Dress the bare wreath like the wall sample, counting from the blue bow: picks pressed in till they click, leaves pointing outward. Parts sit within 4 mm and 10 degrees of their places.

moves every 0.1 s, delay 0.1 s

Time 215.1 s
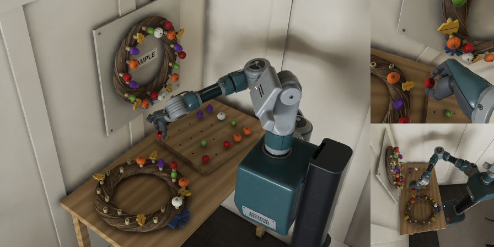C539 R472789588497600504448495585016t515524624i515568625m507544565r490542558l478540553e566723590

R454500464e450501480
R456501477
R461503495
R468505509
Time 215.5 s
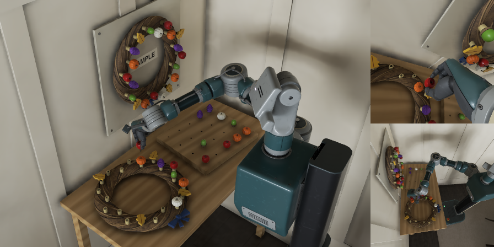C539 R453788574497600504448496585016t515524624i515568625m507544565r490542558l478540553e545725582

R476506514
R486508511
R494508505
R499506500
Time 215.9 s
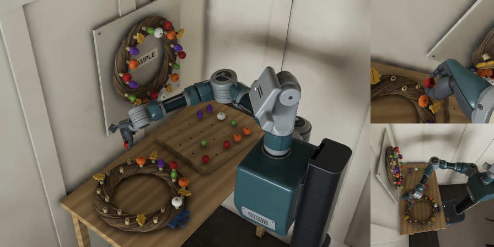C539 R442791579497600503448496585016t515524624i515568625m507544565r490542558l478540553e537728578

R500504499
R500503499
hold
hold
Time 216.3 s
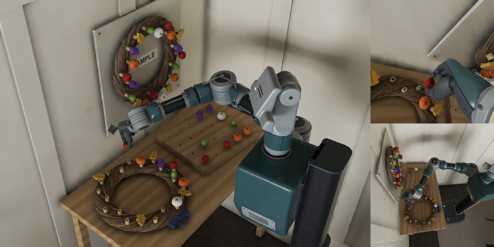C539 R442792579497600503448496585016t515524624i515568625m507544565r490542558l478540553e537729578

hold
R501510499
R501521499e496506497
R501526499500500499500
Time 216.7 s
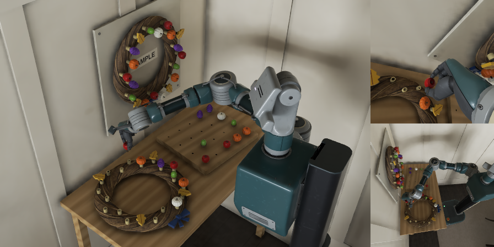C539 R442794579497600504448495585016t515524624i515568625m507544565r490542558l478540553e537730578

R501522499
R501518499
R501513499
R501510499
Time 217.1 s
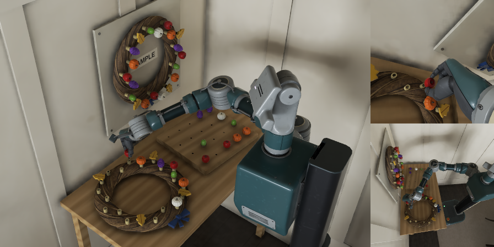C539 R442803579498600503448496585016t515524624i515568625m507544565r490542558l478540553e536734576

R500507499
R500504499
hold
hold
